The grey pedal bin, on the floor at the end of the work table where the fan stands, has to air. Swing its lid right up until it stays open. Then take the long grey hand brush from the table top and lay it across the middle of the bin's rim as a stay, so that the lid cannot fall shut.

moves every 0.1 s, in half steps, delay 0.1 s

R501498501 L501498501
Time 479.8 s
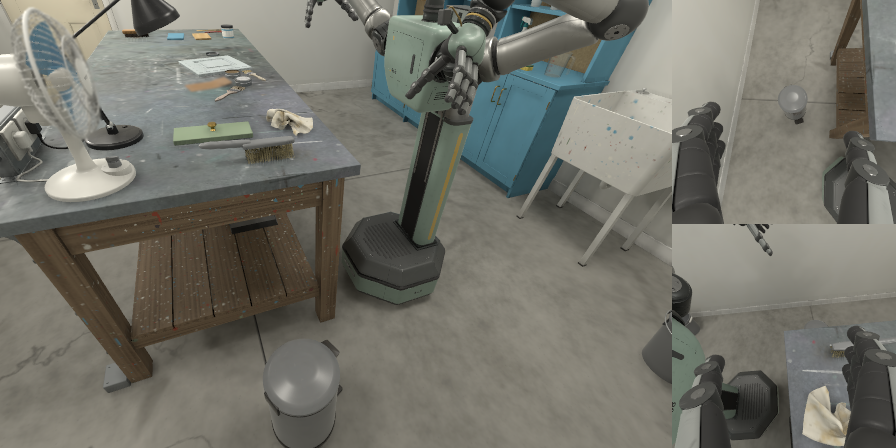C540 R500537537529561426407500464126t500425645i523574647m500574647r477574647e506511667 L556555421452579462459519589126t500576645i523426647m500426647r477426647e661520459

R503488503497500503500 L496508498503496503500t500496500i500504500m500504500r500504500e497494503
R502470506491500505500 L488522495505490506500t500493500i500507500m500507500r500507500e496490504
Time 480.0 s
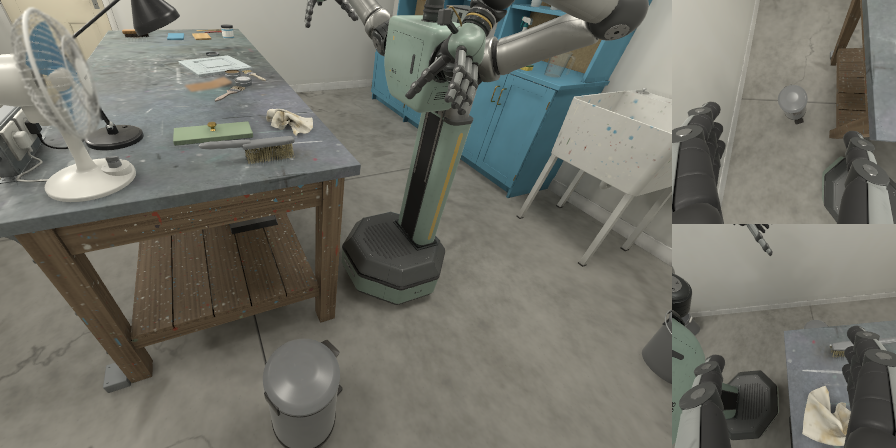C540 R500537537528561426407500464126t500425645i523574647m500574647r477574647e506511667 L556556420452579462459519589126t500576645i523426647m500426647r477426647e661519459

R505450509484500509500 L478538490511480509500t500490500i500510500m500510500r500510500e488494489
R506434513479500513500 L467556484515472514500t500489500i500511500m500511500r500511500e476506467
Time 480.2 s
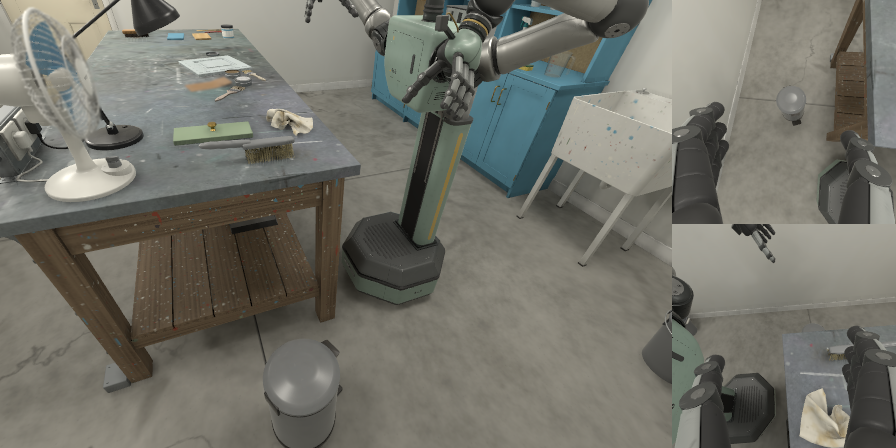C540 R500533538527558423407497465126t500425645i523574647m500574647r477574647e507512668 L554559419452579461454515588122t500571645i523431647m500431647r477431647e660518460

R508428515479500516500 L460574479519466518500t500490500i500511500m500511500r500511500
R508428515479500516500e503520521 L457582476520462520500t500492500i500511500m500511500r500511500
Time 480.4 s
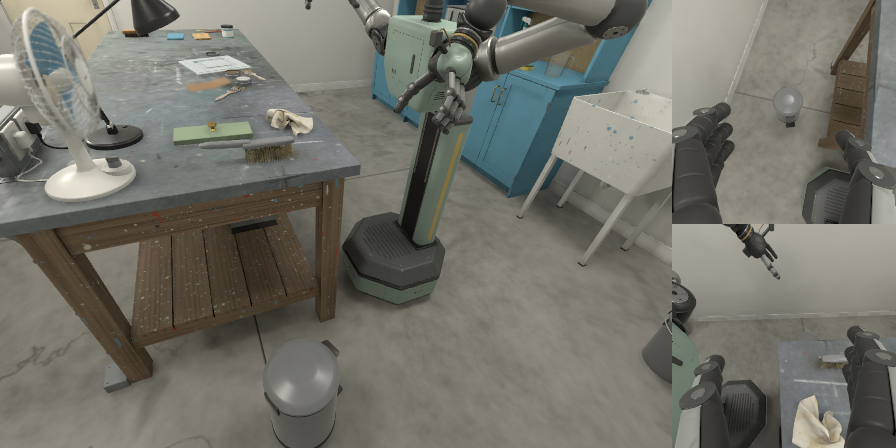C540 R501525539524553419407489465126t500425645i523574647m500574647r477574647e509513671 L550566417452579461444507582109t500565645i523438647m500438647r477438647e658519456

R510426518478500514500 L457588476521460521500t500494500i500511500m500511500r500511500
R510428523478500514500 L459590481521458521500t500494500i500511500m500511500r500511500
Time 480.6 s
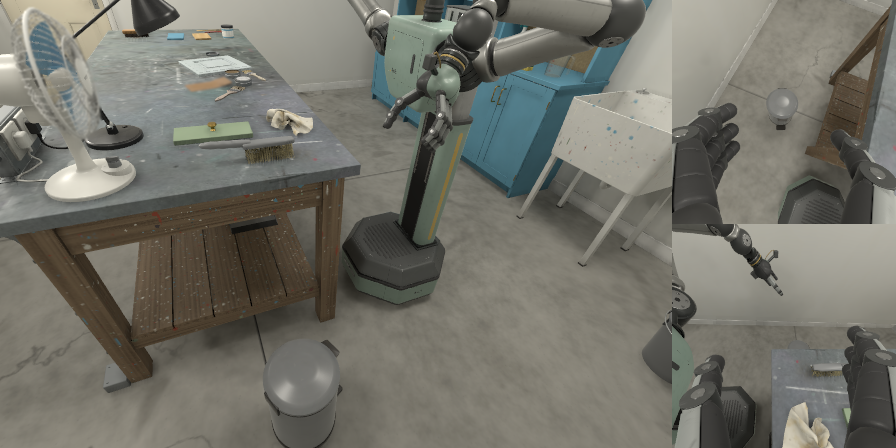C540 R502517540521548415408480466126t500425645i523574647m500574647r477574647e510515673 L545576414452579460432495573098t500560646i523444647m500444647r477444647e654522450

R513428526478500514500e506520519 L461588484521458521500t500494500i500511500m500511500r500511500
R515428529479500513500e503520516 L463590485521460521500t500492499i500504500m500504500r500504500
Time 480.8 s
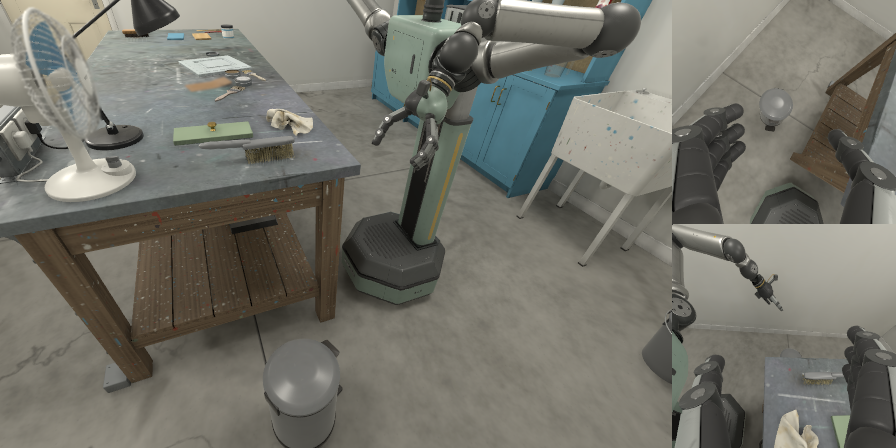C540 R502509542518542411409473468126t500425645i523574647m500574647r477574647e511517675 L540586412453578460422484561089t500557646i523451647m500451647r477451647e649526444

R513440526484500512500 L464592484521460521500t500491499i500504500m500504500r500504500
R512456519487500509500 L467592484522458518500t500491500
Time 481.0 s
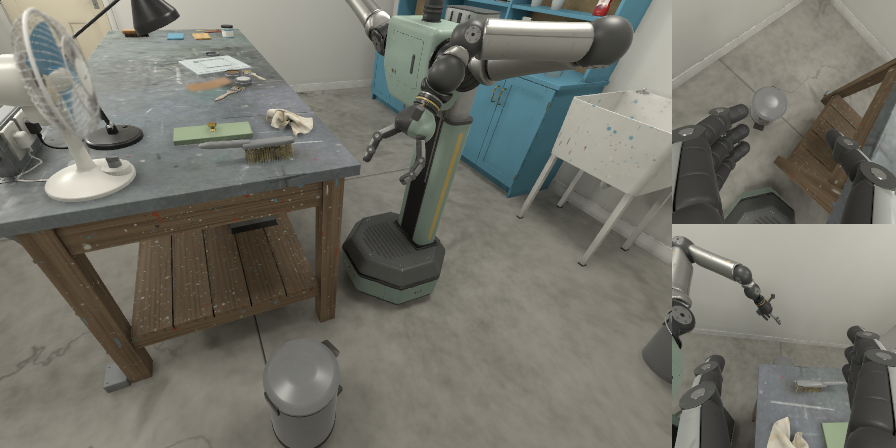C540 R504501545516536408411466471126t500425645i523574647m500574647r477574647e511519677 L536596410452578459416473547081t500553645i523455647m500455647r477455647e645531439

R508472512490498506500 L468594485523458520500t500499500i500503500m500503500r500503500
L468596485521460521500t500491500i500508499m500508499r500508499
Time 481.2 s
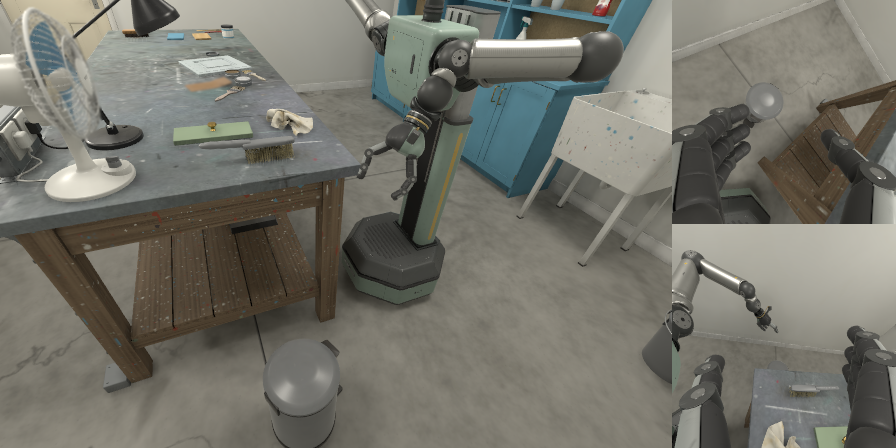C540 R505497547515532407412462472126t500425645i523574647m500574647r477574647e512520679 L532607408454578458412464530075t500549645i523456647m500456647r477456647e640537434

R503496503 L471594488520460520500t500499500i500501500m500501500r500501500
L472596490521460521500t500496500
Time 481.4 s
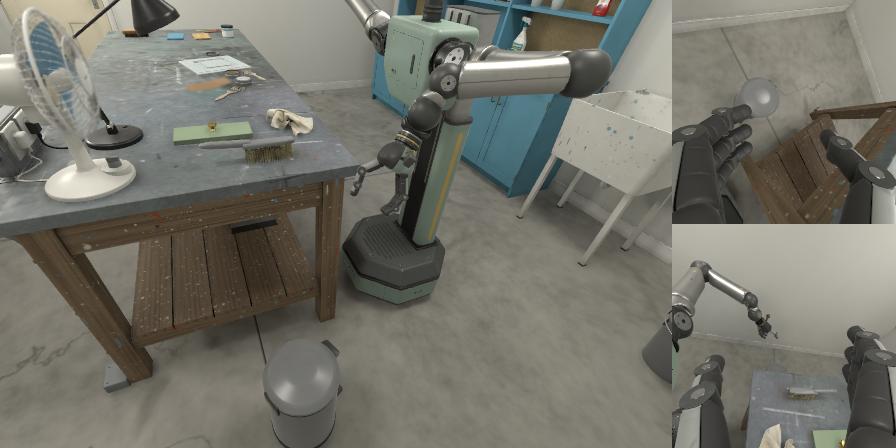C540 R504497547516531406412461472126t500425645i523574647m500574647r477574647e512520679 L529617406454578458412455513070t500547645i523459646m500459646r477459646e636544430

L474596489521460521500
R503500503 L475594490520460520500
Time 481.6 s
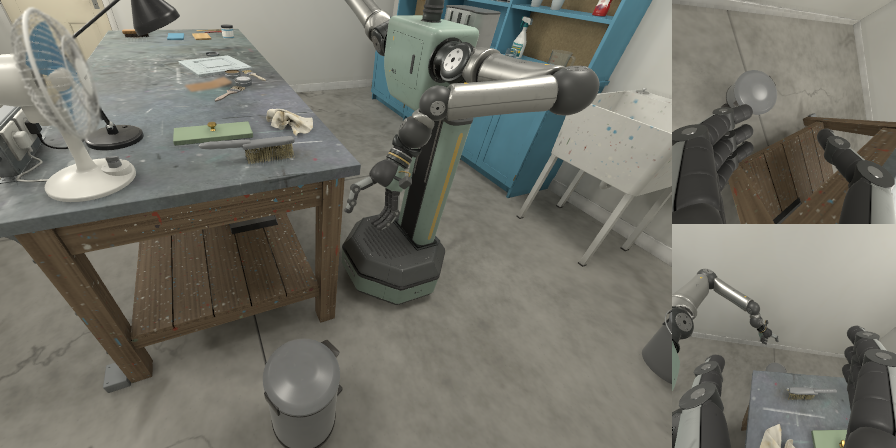C540 R505496547516531406412461472126t500425645i523574647m500574647r477574647e512520679 L526628404454578457415448496070t500546645i523458647m500458647r477458647e632552427

L478596493520460520500
L478598493521460521500
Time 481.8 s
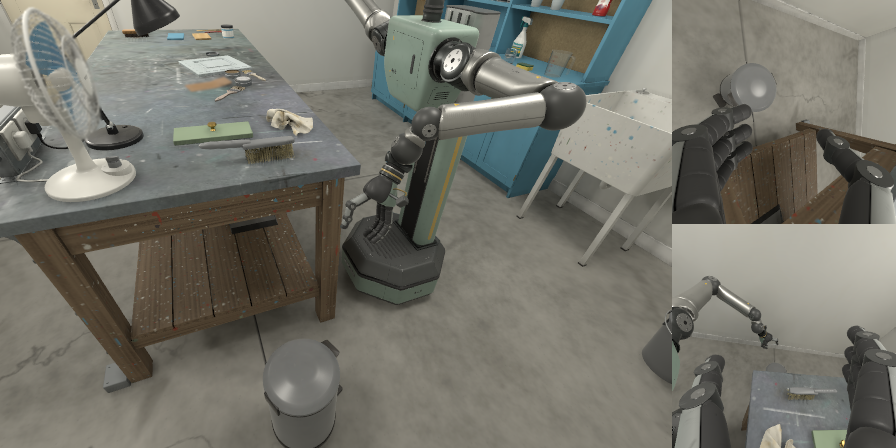C540 R505496547516531406412461472126t500425645i523574647m500574647r477574647e512520679 L523639403455578457421443478070t500545645i523457647m500457647r477457647e628560425

L479592495520464520500
L482582495517466517500
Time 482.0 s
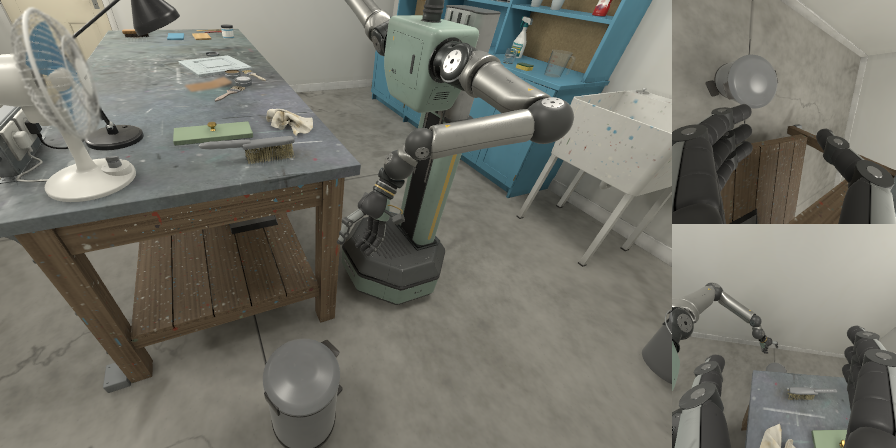C540 R505496547516531406412461472126t500425645i523574647m500574647r477574647e512520679 L520650402456578457430439462070t500545645i523457647m500457647r477457647e626568425

L489564497515474514500
L492544500511482509500
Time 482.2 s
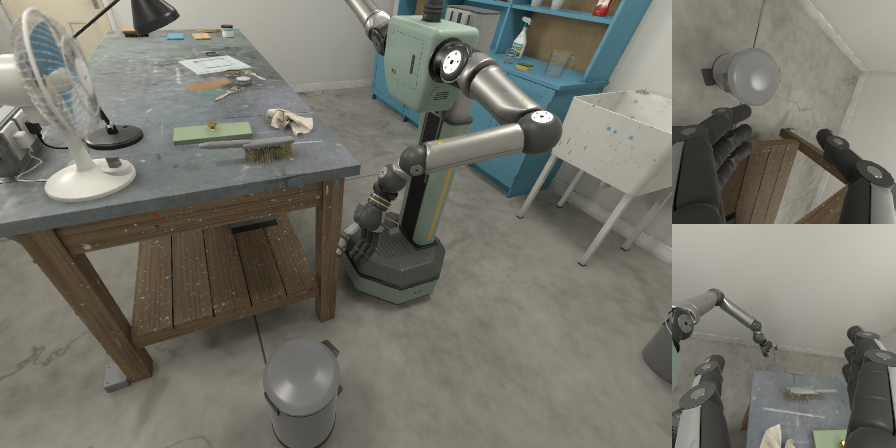C540 R505496547516532406412461472126t500425645i523574647m500574647r477574647e512520679 L519659401456579456439439450070t500545645i523457647m500457647r477457647e623575425

L494522500505490506500
L499508501
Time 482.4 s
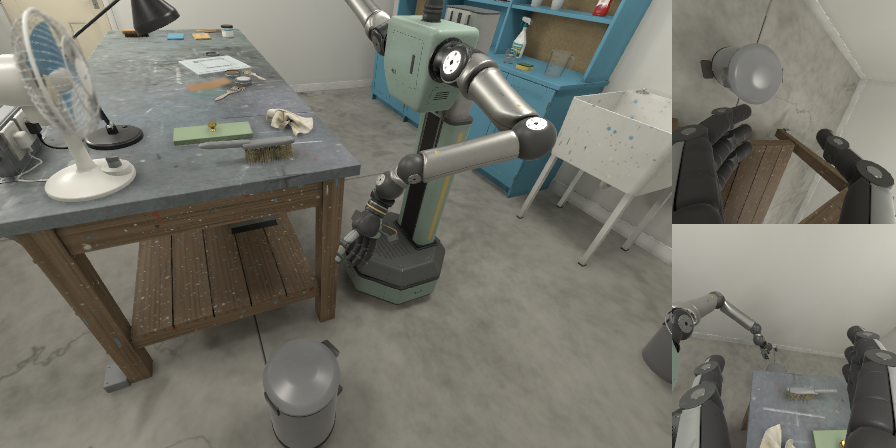C540 R505496547516532406412461472126t500425645i523574647m500574647r477574647e512520679 L518663401457579457444439445070t500545645i523457647m500457647r477457647e622579425

hold
hold
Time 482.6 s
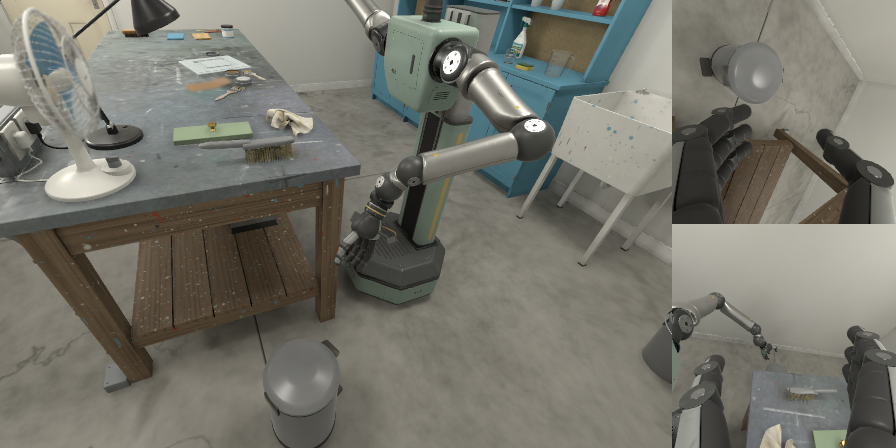C540 R505496547516531406412461472126t500425645i523574647m500574647r477574647e512520679 L518664401456579456445438444070t500545645i523457647m500457647r477457647e622580426

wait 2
R503498503 L501496501
L503494503
hold
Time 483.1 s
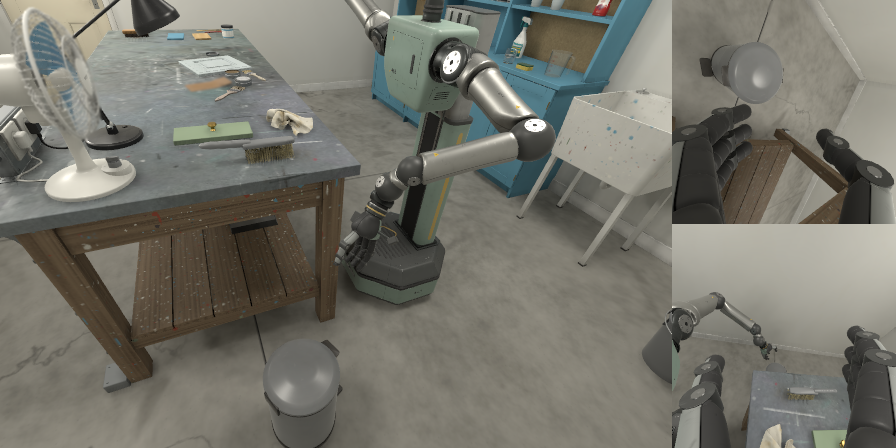C540 R505496547516531406412461472126t500425645i523574647m500574647r477574647e512520679 L518664401456579457444438444070t500545645i523457647m500457647r477457647e622580425

hold
hold
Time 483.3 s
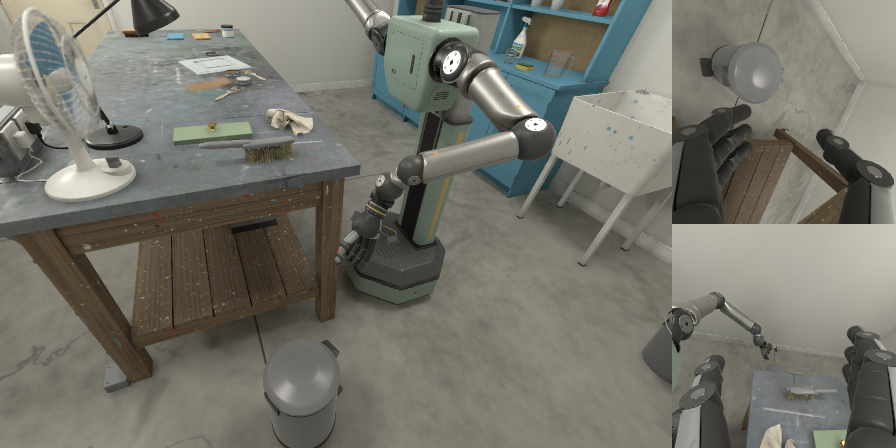C540 R505496547516531406412461472126t500425645i523574647m500574647r477574647e512520679 L518663401456579456444438444070t500545645i523457647m500457647r477457647e622580425

R503500503 L501500501
R503506503e496510498 L501506501e497512500
R501516504e496520498 L501516501e497522500
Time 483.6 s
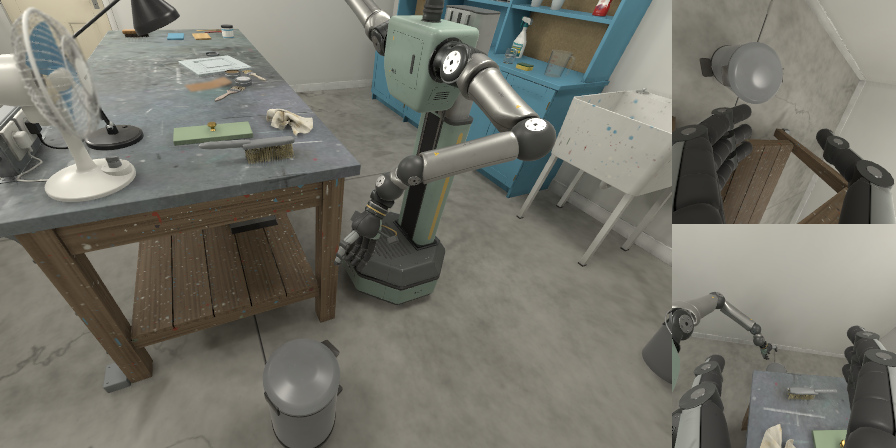C540 R505497547516531406412461472126t500425645i523574647m500574647r477574647e512521679 L518664401456579456444438444070t500545645i523457647m500457647r477457647e622580425

R500524503e497526497 L501524501e497530500
R501530501e499532499 L500528500e497534500
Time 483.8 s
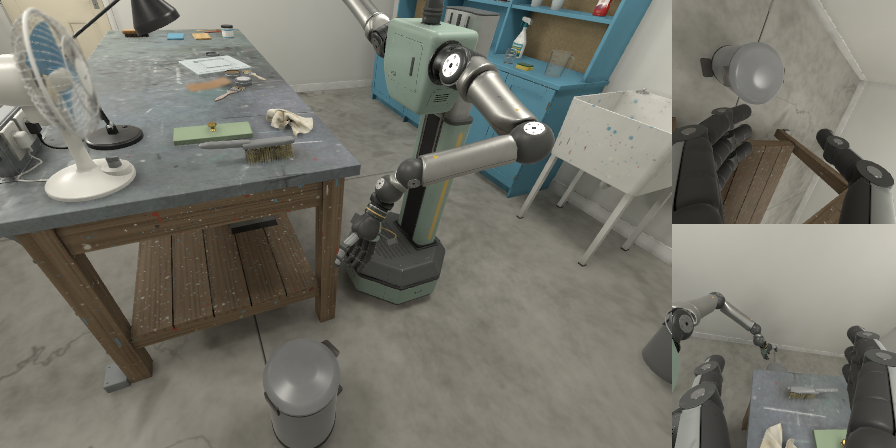C540 R505499547516531406412461472126t500425645i523574647m500574647r477574647e512523679 L518666401456579457444438444070t500545645i523457647m500457647r477457647e622582425

R503538503e499540499 L501536501e497542500
R503546503e497546500 L501544501e497548500
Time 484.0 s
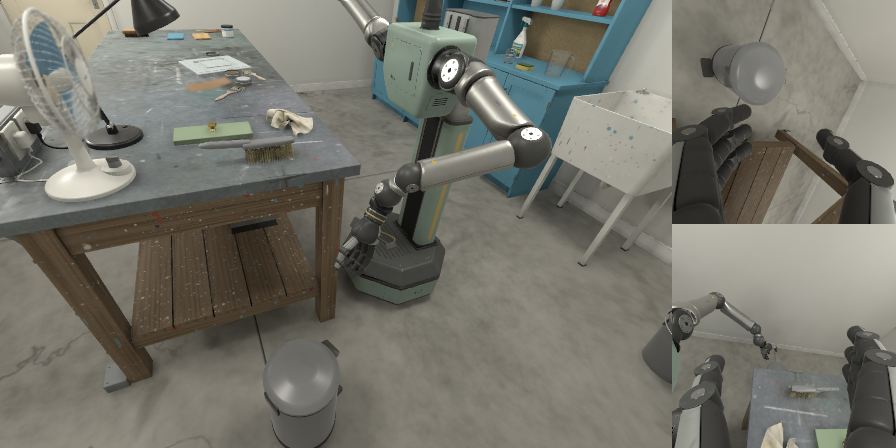C540 R505503547516531406412461472126t500425645i523574647m500574647r477574647e512526679 L518670401456579457444438444070t500545645i523457647m500457647r477457647e622585425

R503552503e499548501 L501550501e496550501
R501552501e499546501 L501550501e496552501
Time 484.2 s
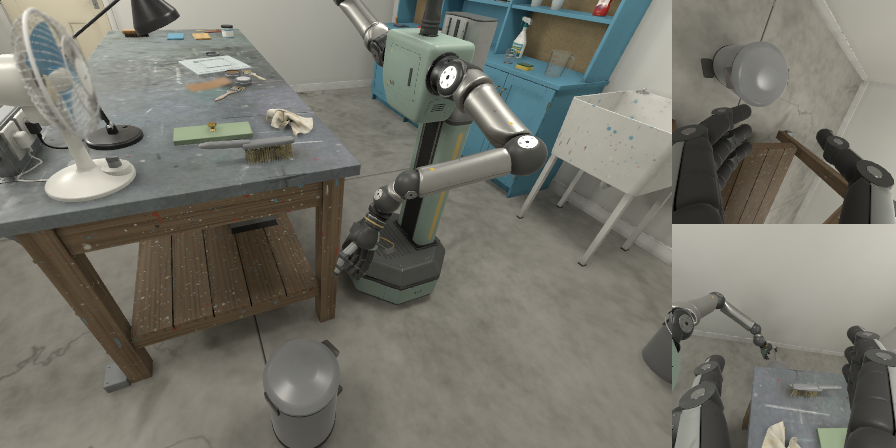C540 R505508547516531406412461472126t500425645i523574647m500574647r477574647e511531679 L518676401456579457444438444070t500545645i523457647m500457647r477457647e622590425

R501546501e499544501 L501546501e499548501
R503542503e499542499 L503542500e499544501
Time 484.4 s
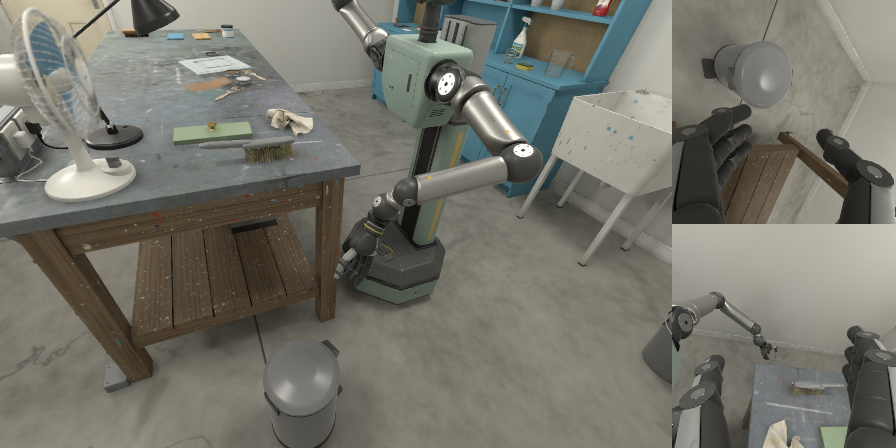C540 R505514547516531406412461472126t500425645i523574647m500574647r477574647e511537680 L518681401456579457444438444070t500545645i523457647m500457647r477457647e622596426

R503542503e499542499 L503540500e497544500
R503540503e499540499 L500538500e497544500
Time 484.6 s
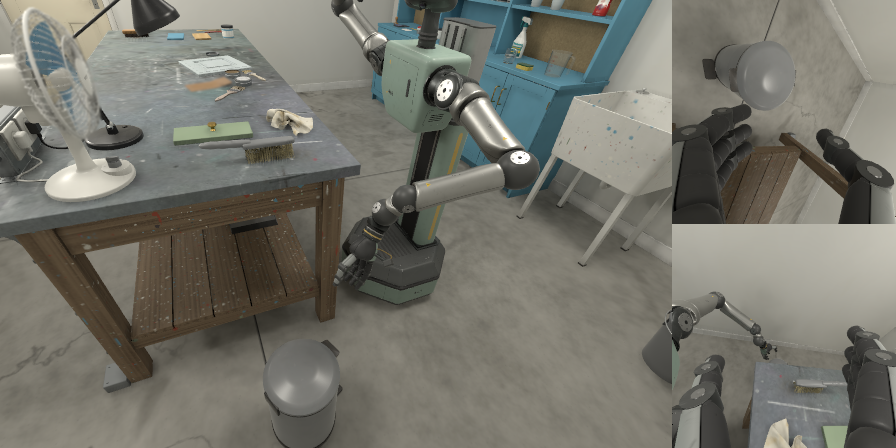C540 R505519547516531406412461472126t500425645i523574647m500574647r477574647e511541680 L518686401456579457444438444070t500545645i523457647m500457647r477457647e622601426

R503538503e499538499 L500536500e497544500
R501536501e499538499 L501534501e497542500
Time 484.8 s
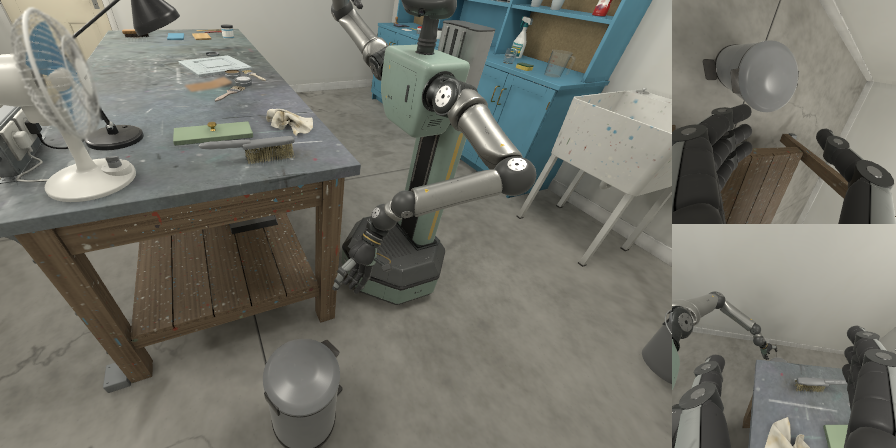C540 R505524547516531406412461472126t500425645i523574647m500574647r477574647e511546680 L518691401456579457444438444070t500545645i523457647m500457647r477457647e622605426

R501538501e499540499 L501538501e497544500
R503540503e499540499 L501538501e497544500
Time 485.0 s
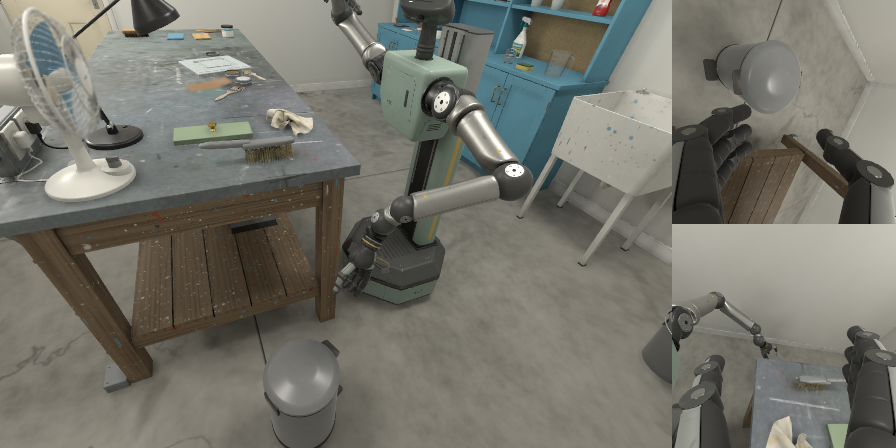C540 R505528547516531406412461472126t500425645i523574647m500574647r477574647e511550680 L518695401456579456444438444070t500545645i523457647m500457647r477457647e622609426

R503542503e500542500 L501540501e497544500
R503540503e499542499 L501538501e497544500
